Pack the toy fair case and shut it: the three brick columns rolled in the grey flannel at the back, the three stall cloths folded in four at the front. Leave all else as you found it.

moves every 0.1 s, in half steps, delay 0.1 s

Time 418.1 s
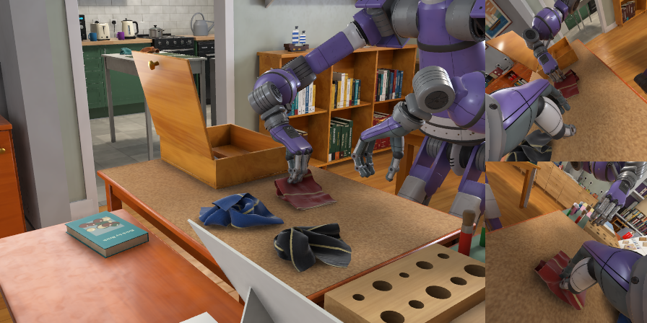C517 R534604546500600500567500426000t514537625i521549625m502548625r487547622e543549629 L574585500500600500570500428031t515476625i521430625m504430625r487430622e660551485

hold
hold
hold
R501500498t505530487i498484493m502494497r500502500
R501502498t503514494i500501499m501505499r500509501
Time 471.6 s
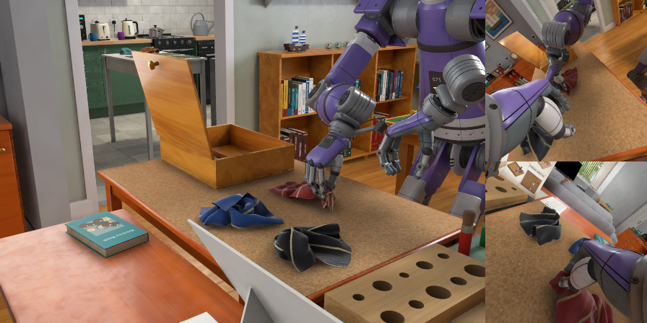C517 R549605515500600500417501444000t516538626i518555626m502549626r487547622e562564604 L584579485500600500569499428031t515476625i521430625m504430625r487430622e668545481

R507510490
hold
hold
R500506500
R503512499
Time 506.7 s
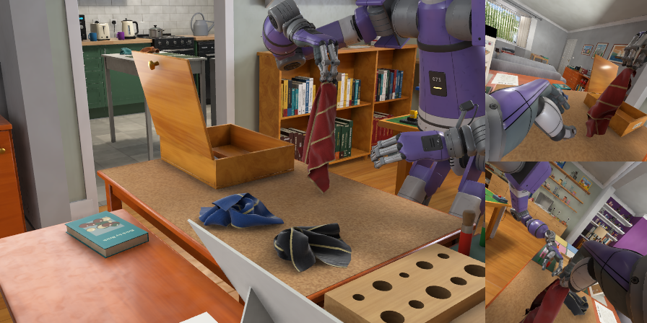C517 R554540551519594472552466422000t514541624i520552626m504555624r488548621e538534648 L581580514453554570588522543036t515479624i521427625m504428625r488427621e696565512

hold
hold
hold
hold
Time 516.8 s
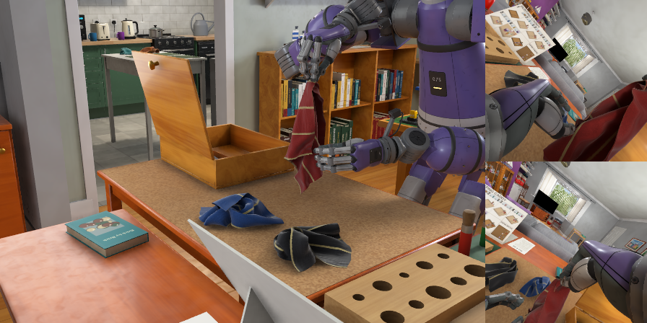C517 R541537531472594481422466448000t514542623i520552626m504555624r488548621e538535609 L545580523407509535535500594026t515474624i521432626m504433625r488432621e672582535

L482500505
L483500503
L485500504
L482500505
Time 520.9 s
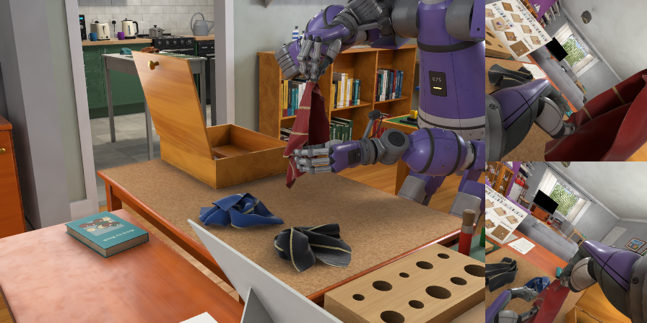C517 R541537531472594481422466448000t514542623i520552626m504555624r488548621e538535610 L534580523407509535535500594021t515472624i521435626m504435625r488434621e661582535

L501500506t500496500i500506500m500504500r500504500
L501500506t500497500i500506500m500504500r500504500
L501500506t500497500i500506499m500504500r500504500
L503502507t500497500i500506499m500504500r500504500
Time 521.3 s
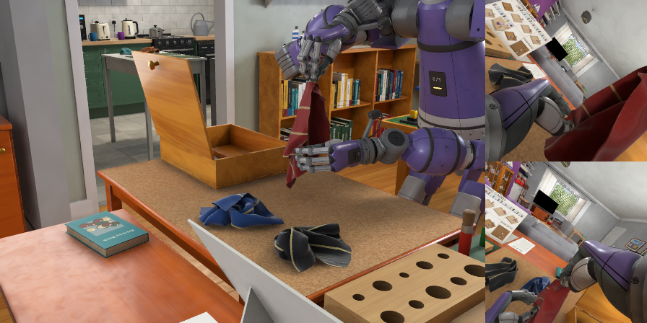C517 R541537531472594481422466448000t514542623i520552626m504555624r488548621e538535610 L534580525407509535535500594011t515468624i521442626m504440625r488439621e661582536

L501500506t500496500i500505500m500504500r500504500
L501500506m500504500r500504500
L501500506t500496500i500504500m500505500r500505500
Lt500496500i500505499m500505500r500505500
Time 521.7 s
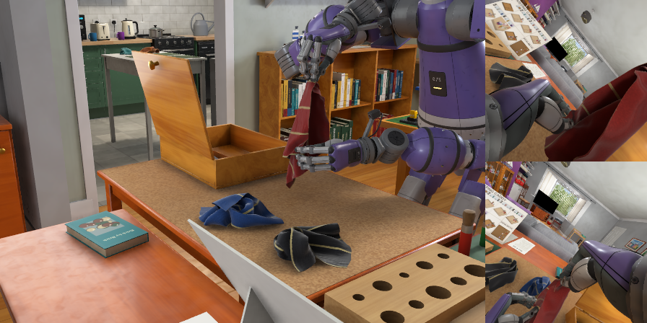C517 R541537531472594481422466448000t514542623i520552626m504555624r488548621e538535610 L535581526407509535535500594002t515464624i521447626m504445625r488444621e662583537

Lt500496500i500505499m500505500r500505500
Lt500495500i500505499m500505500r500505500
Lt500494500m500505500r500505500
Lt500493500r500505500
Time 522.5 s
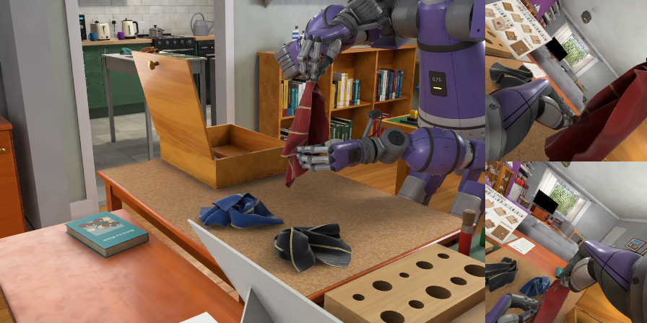C517 R541537531472594481422466448000t514542623i520552626m504555624r488548621e538535610 L535581526407509535535500594000t514461625i521450626m504452625r487453622e662583537

hold
hold
hold
Li498519491
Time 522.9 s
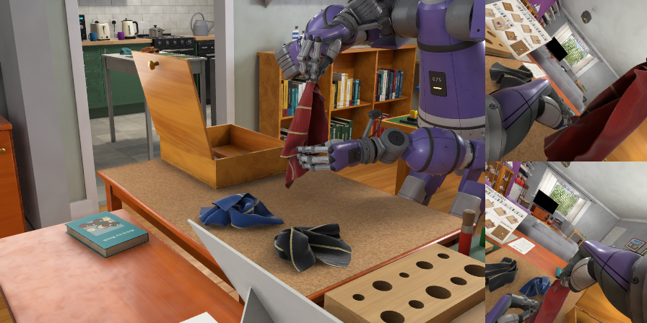C517 R541537531472594481422466448000t514542623i520552626m504555624r488548621e538535610 L535581526407509535535500593000t513460625i521450625m504452625r487453622e662583537

hold
R500500500500498500500 L501496498499504497500
R501502503500494500500 L503494495499510494500
R499502504502490501500 L505490489498516492500
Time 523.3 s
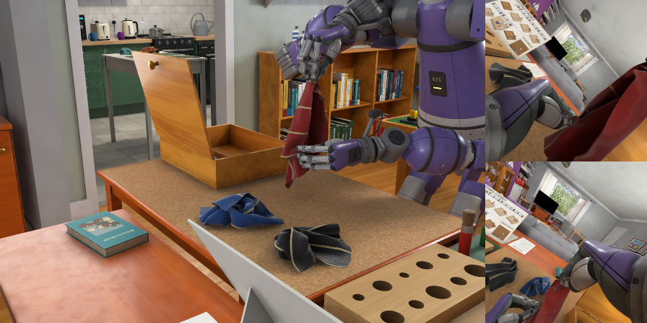C517 R541537531472594480423466446000t514542623i520552626m504555624r488548621e538535610 L535580526408511538538500592000t513459625i522451625m504452625r487453622e662582532

R498502506502488501500 L507490486497520486500
R498500506501486498500 L508488484497524483500
R500502507501484498500e493496529 L510490485497524483500
R499502509501484498500 L510488485497524483500
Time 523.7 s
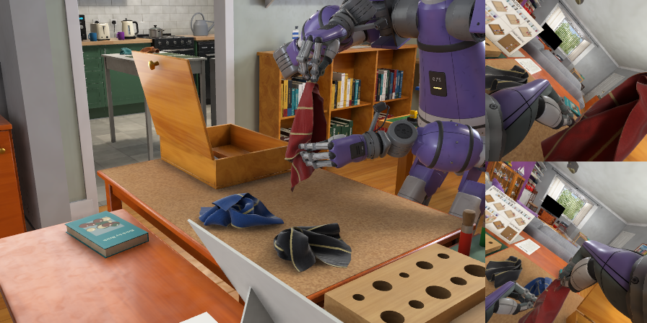C517 R541537532475594479428467439000t514542623i520552626m504555624r488548621e537535615 L537578523417521551552497585000t513459625i522451625m504452626r487453622e663573509

R500500507501486498500 L509488487497524483500
R498500506501486498500 L507488486496524485500
R498502506500484500500 L507486486494526484500
R500502507500484500500 L507488486495526482500
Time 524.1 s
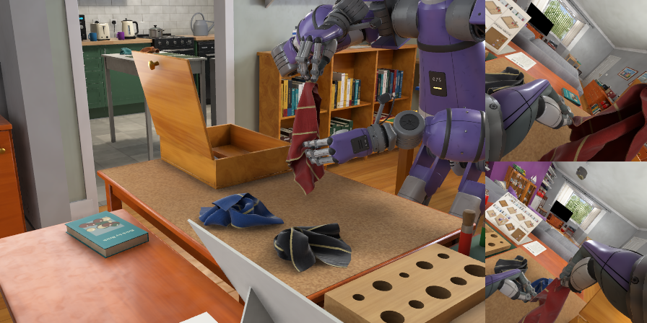C517 R541538533478595477435468431000t514542623i520552626m504555624r488548621e536535621 L539576521430531564565493576000t513458625i522451625m504452626r487453622e661558490

R500502507501486498500 L507488486497524483500e478400428
R498502506501486498500 L510486485496522485500
R497504508503484499500 L509486487493522486500
R501504510504480498500 L511484491489520488500
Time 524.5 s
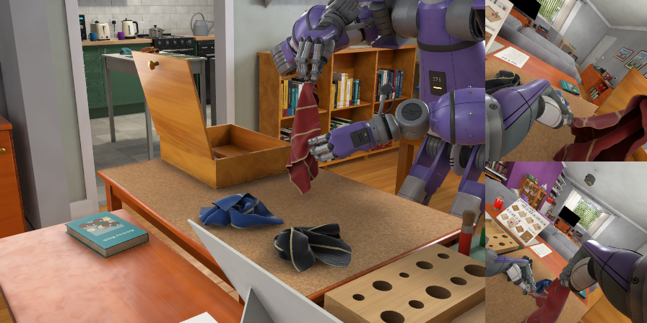C517 R541538535481595476443469424000t513542623i520552626m504555624r488548621e536535626 L542574519444540573575488565000t513458624i522451625m504452626r487453622e657539478

R501504510504480498500 L513482492483516493500
R501506510504478498500 L518482495478512497500
R502508511504476498500 L519480496474510499500
R502508511504474498500 L521478497471510500500
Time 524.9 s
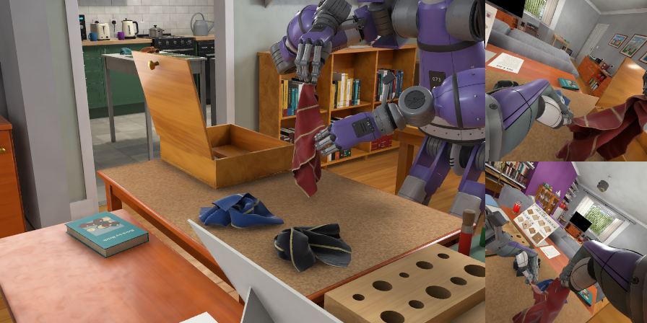C517 R542539537486596476456472415000t513543623i520552626m504556624r488548621e536534633 L545570517452552571581494559000t513458624i522451625m504452626r487453622e657528473

R502508511506474499500 L521478497471510500500
R499508512507476497500 L519478496473510501500
R502508511507476497500 L518482498474510499500
R502508511506476499500 L519480496473508501500
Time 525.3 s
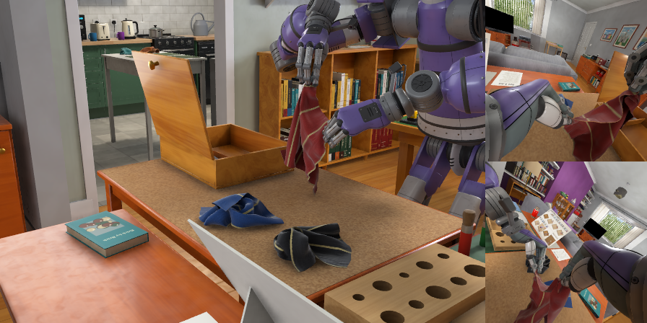C517 R542541539492597478471476407000t513543623i520551626m504556624r488548621e536533638 L550567516457566562584506553000t513458624i522451625m504452626r487453622e659521472

R502508511504476498500 L521480497473508501500
R501508510505476496500 L521480497473510501500
R501508510507474497500 L520480499473510501500
R502508511506474499500 L518480498473510501500
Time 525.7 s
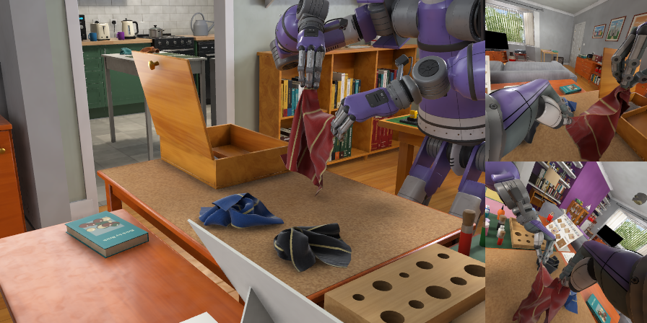C517 R543543541497598481488480403000t512543623i520551626m504556624r488548621e536532641 L554563515459576550587517546000t513457624i522451625m504452626r487453622e662517471

R502508511506476499500 L517482499474512499500
R505508511506478499500 L518484502477514499500
R503508509507478500500 L518484505478514497500e505466496
R506508509506476502500 L518486505476516496500
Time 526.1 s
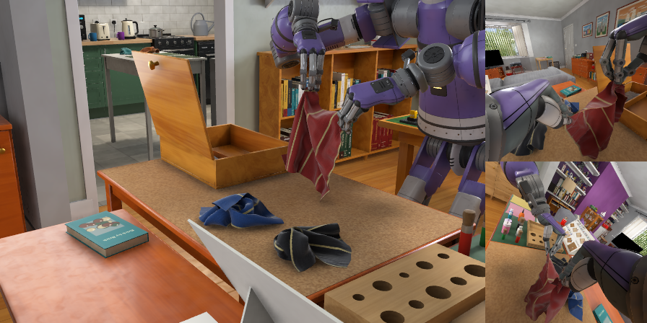C517 R544545544500599484504484401000t512543623i520551626m504556624r488548621e536532642 L558560515464584540591523534000t513457624i522451625m504452626r487453622e664511470

R506508509506476502500 L517484507476518496500
R506508509506478502500 L516486506476516496500
R506508509508478503500 L516486506476516496500
R507508507508478503500 L517486507477518494500
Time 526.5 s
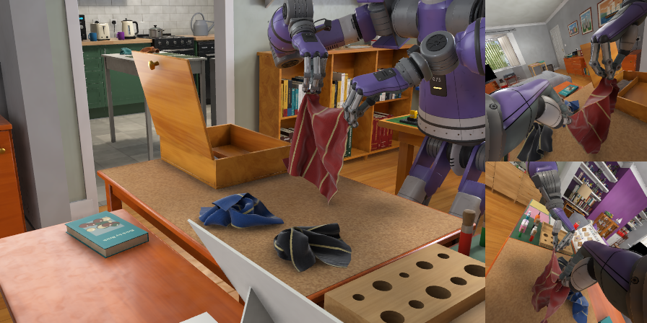C517 R545546546501599489521489403000t512544623i520550626m504556624r488548621e535531642 L562557516470591528595525519000t513457624i522451625m503451626r487453622e664506470

R506508509506478502500e496492495 L517486507477518494500
R506508509506478502500 L517486507479516496500
R506508509506478502500 L517486507478516497500
R507508507506478502500 L517486507476518496500
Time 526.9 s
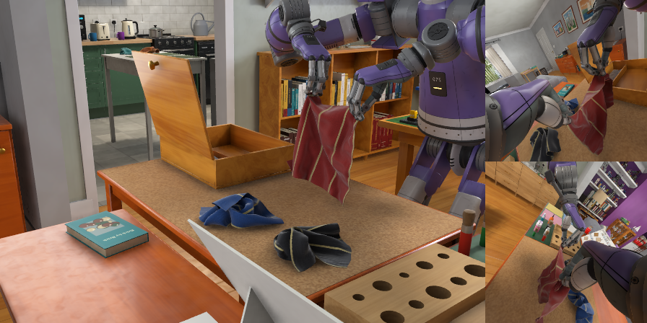C517 R546548548501600494536494407000t511544623i520550626m504557624r488548621e535530640 L565554517475595517597524504000t513457624i522451625m503451626r487453622e664501470

R508510510506478502500 L517486507476518496500
R506510509506478502500 L516486508477518494500
R506508509506478502500 L517488507477516494500
R506506509506482502500 L514490507481514497500
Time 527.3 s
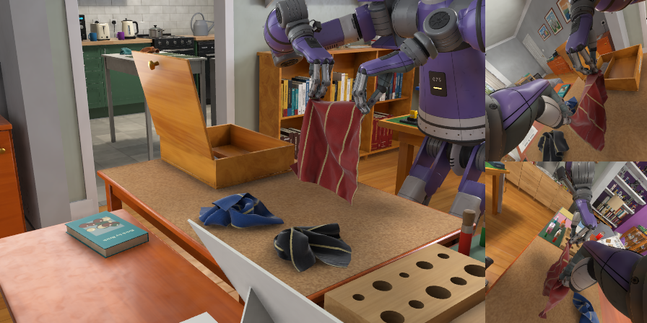C517 R548550550500600498551498414000t511544623i520550625m504557624r488548621e534530638 L569552517480598503597521488000t512456624i522451625m503451626r487453622e664497470

R506506506506486502500 L511492505487512498500
L506496502491506499500
L503498499
R499500502500500500500
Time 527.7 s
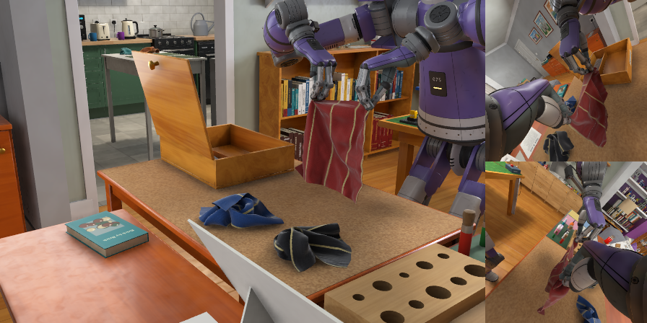C517 R548551551500600500556501417000t511544623i520550626m504557624r488548621e534530637 L571551518480598497596519481000t512456624i522451625m503451626r487453622e664496471

hold
hold
L500500500
hold
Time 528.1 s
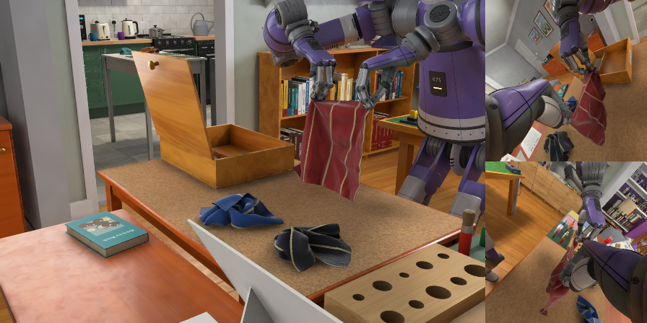C517 R548551551500600500556500417000t511544623i520550626m504557624r488548621e534530637 L571551518480598497596519482000t512456624i522451625m503451626r487453622e664496471

hold
hold
hold
hold
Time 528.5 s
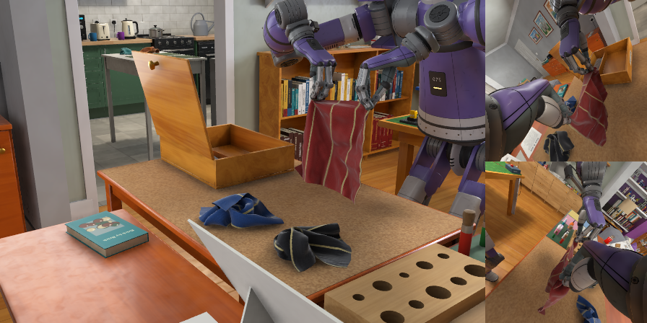C517 R548551551500600500556500417000t511544623i520550626m504557624r488548621e534530637 L571551518480598497596519482000t512456624i522451625m503451626r487453622e664496470

hold
hold
hold
hold
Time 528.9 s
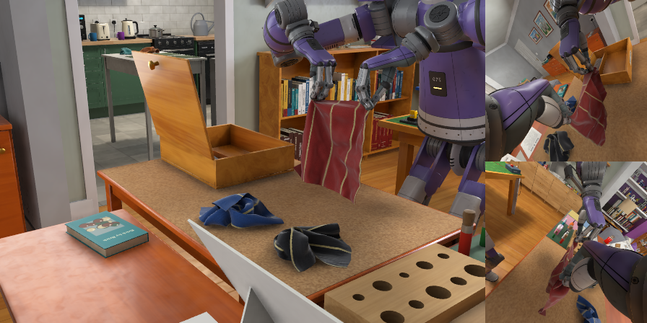C517 R548551551500600500556500417000t511544623i520550626m504557624r488548621e534530637 L571551518480598497596519482000t512456624i522451625m503451626r487453622e664496471

hold
hold
hold
R505504503 L505504503500506500500
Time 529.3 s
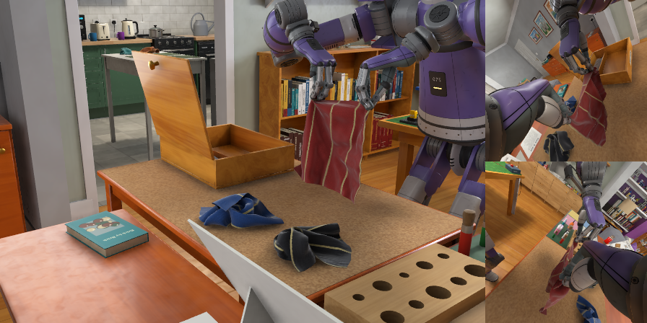C517 R548551551500600500556500417000t511544623i520550626m504557624r488548621e534530637 L571551518480598497596519482000t512456624i522451625m503451626r487453622e664496471

R510510507 L512510508498512499500e510496499
R517518511 L518518512497518498500e506498502
R521522512 L519522515496522499500e506502502
R514526507 L513526509496518499500
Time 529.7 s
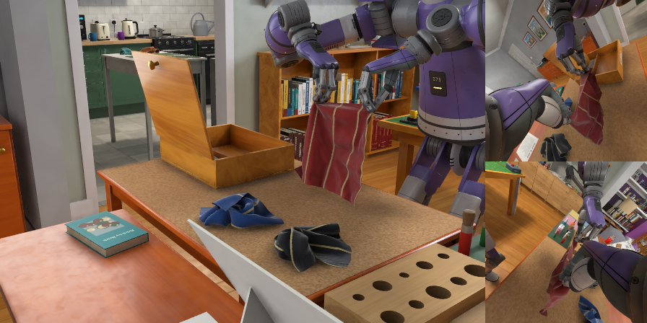C517 R551554553500600500556501417000t511544623i520550626m504557624r488548621e535532639 L574554520481598498594518471000t512456624i522451625m503451626r487453622e665496471

R502522501 L502524501497514501500
R488526492 L488528492
R478526486 L477526484
R473526482 L473526482
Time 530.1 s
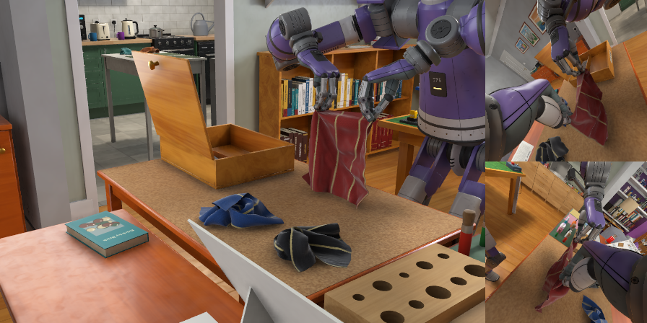C517 R550559551500600500556501417000t511544623i520550626m504557624r488548621e536534639 L572559519481598498592517465000t512456624i522451625m503451626r487453622e664498470

R473524482 L473524482
R472524481 L473524482
R472524481 L472524481
R472524481 L473524482
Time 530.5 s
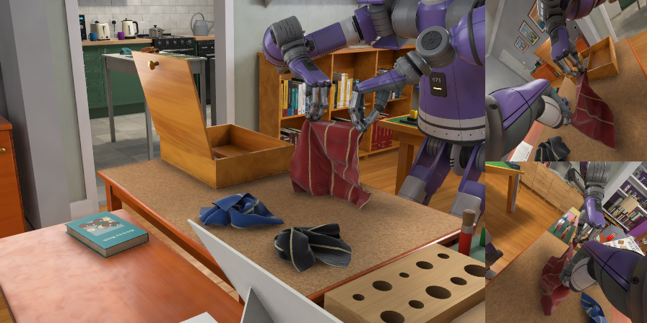C517 R544564548500600500556500417000t511544623i520550626m504557624r488548621e536536636 L566564515481598498592517465000t512456624i522451625m503451626r487453622e659499470

R472524481 L472524481
R473524482 L473522479
R473524482 L473524479
R473524482 L473522482e471498504
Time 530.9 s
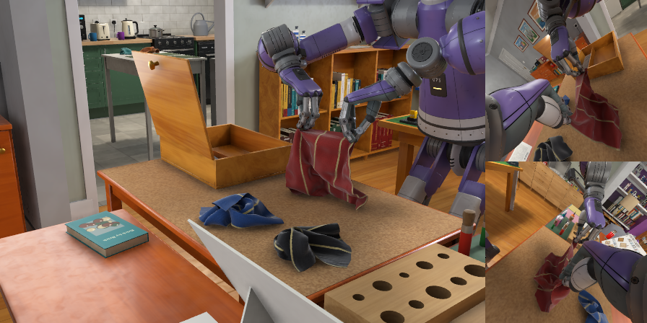C517 R539569544500600500556500417000t511544623i520550626m504557624r488548621e536537632 L560569511481598498592517465000t512456624i522451625m503451626r487453622e654501470

R472522481 L473522482e471496504
R472522481 L472522481e473500504
R472524481 L473524479e473506504
R470522480 L472522481e469504506
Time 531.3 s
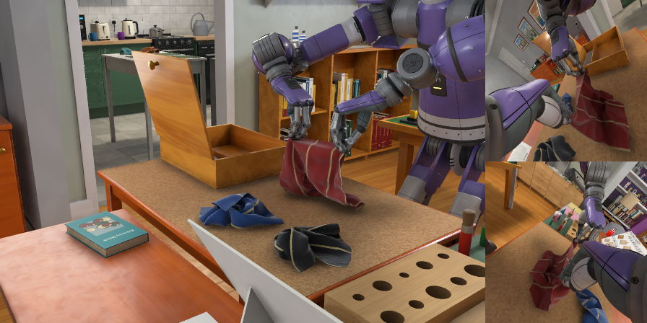C517 R533574540500600500556500417000t511544623i520550626m504557624r488548621e537538627 L555574508481598498592517465000t512456624i522451625m503451626r487453622e648500471

R470522480500500500500 L472522481e472502506
R470520480 L470520480e472500506
R472522481 L473522479e468500508
R472520481 L471520478e471500507
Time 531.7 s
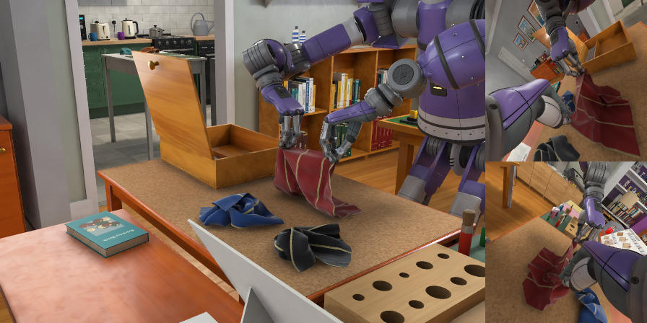C517 R527579536500600501556500417000t511544623i520550626m504557624r488548621e537538621 L549579503481598498592517465000t512456624i522451625m503451626r487453622e642501473

R470518480 L470518480e470504509
R472524481 L472524481e474516507
R472518481 L472518481e478518507
R478518486 L477516484e482520505
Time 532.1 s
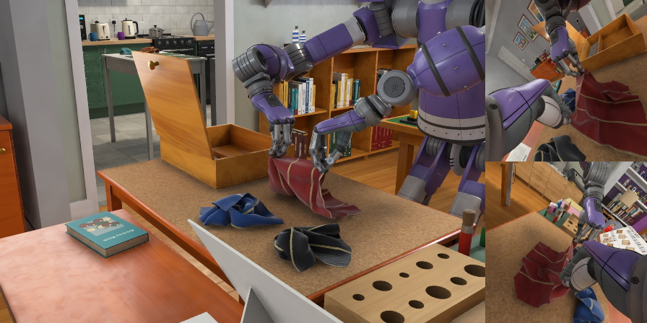C517 R521583532500600501556500417000t511544623i520550626m504557624r488548621e538538614 L543583500481598498592517465000t512456624i522451625m503451626r487453622e636503474

R482508488 L482508488e488514504
L492508494e494512501
R497500498
hold
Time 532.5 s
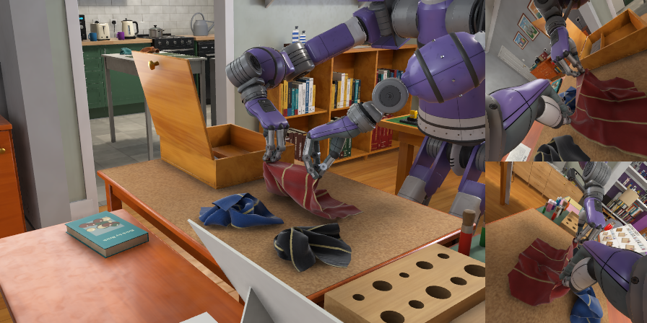C517 R518584530500600500556500417000t511544623i520550626m504557624r488548621e539537611 L540584498481598498592517465000t512456624i522451625m503451626r487453622e634505475

hold
hold
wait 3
R503502502 L508502503
R508504506500498500500 L514506507501502498500e512510496
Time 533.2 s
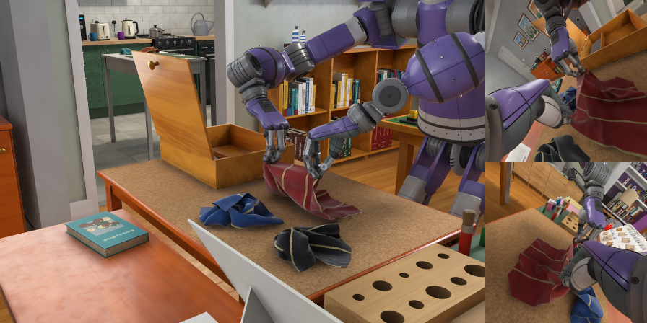C517 R519584530500600500556500417000t511544623i520550626m504557624r488548621e539537611 L541584498481598498592517465000t512456624i522451625m503451626r487453622e635505475

R513508509500496500500 L523510513e522518493
R517510511500494500500 L528510516499502497500e524518492
R519512511 L532512517501500496500
R519510511498496499500 L531510516
